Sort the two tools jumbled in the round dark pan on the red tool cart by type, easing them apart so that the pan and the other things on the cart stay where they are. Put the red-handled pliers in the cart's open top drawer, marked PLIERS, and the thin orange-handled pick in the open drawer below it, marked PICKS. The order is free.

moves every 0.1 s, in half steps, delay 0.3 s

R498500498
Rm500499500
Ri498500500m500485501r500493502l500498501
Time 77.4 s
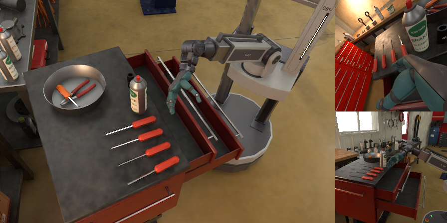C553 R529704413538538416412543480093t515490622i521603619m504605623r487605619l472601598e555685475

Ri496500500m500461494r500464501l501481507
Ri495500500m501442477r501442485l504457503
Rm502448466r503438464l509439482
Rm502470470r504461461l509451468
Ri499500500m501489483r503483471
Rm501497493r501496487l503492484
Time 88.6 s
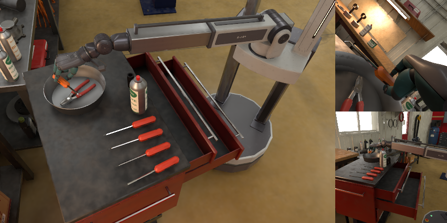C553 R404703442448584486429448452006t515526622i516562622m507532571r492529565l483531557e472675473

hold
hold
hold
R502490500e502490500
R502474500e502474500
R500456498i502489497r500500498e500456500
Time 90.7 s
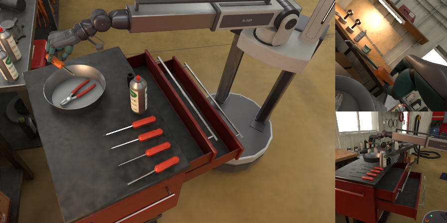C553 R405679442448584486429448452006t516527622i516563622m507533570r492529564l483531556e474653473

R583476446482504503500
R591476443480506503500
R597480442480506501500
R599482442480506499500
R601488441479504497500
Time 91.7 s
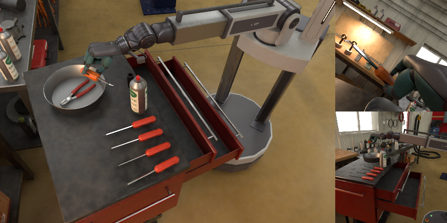C553 R448670415445575464427436477006t515527622i516563622m507533570r492529564l483531556e519653454

R605516457484506490500
R603520459484506488500
R604526461486506488500
R602530465486506488500t503517494i501488497
R604534467486506488500
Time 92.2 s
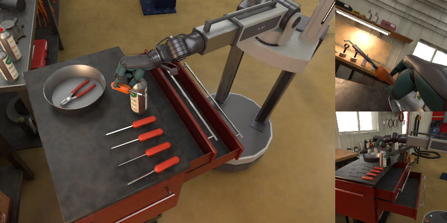C553 R476672402448573456422439491006t515527622i516563622m507533570r492529564l483531556e544657446

R605536469488506488500
R605540471490508487500
R604542475490508487500
R602546477492508487500t501517494
R602548481492508487500
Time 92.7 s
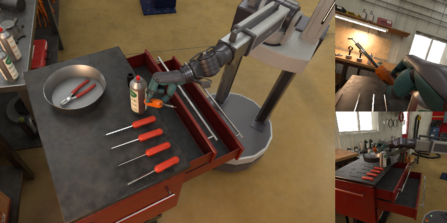C553 R504680394452572450416446503006t517527622i516563622m507533570r492529564l483531556e569663440

R601552484494508487500
R601554486494508487500
R598556490496510486500
R598558494498510486500
R596562496500510488500
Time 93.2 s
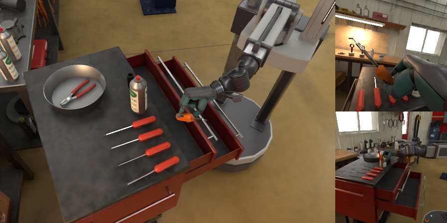C553 R532692388455572448412456514006t517527622i516564622m507533570r492529564l483531556e592671436

R595564501502510488500t500517494
R594568505504510487500
R592570509508510487500
R585572516510510486500
R582576523512510486500
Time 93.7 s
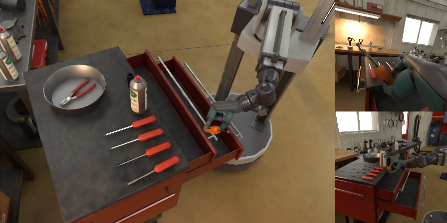C553 R558707388457575450410464523006t516527622i516564622m507533570r492529564l483531556e613681433

R575580528516512486500
R566584535520512483500
R551588545525510480500
R534590556529508478500
R513588561533508477500
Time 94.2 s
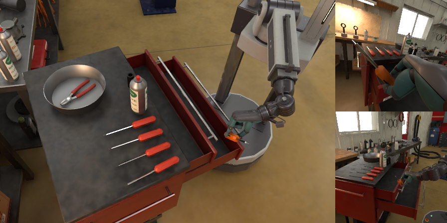C553 R580727394460583462409471529006t516527622i516564622m507533570r492529564l483531556e629691433

R495584563535506475500
R479578564535506473500
R469572563533504475500
R460568560531504477500
R457562555529502478500
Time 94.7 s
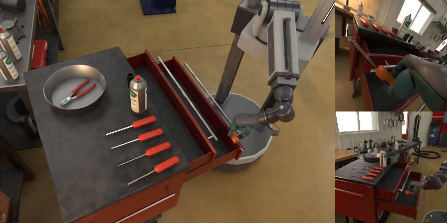C553 R586749410475596487407480529006t516527622i516564622m507533570r492529564l483531556e627701436

R455558551527502480500
R454558549526502482500
R452560545522502483500
R453562539520502485500
R454564531516502488500
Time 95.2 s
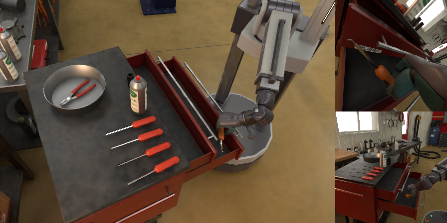C553 R576767426494599513404491528006t516527622i516564622m507533570r492529564l483531556e611711438

R459564524511500492500
R464560515507500495500
R469556508
R474548504
R480536503
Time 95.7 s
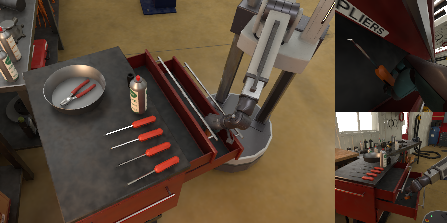C553 R566783436506596527404498528006t516527622i516564622m507533570r492529564l483531556e598725438

R486526500t500517494
R490518499
hold
hold
R498502500
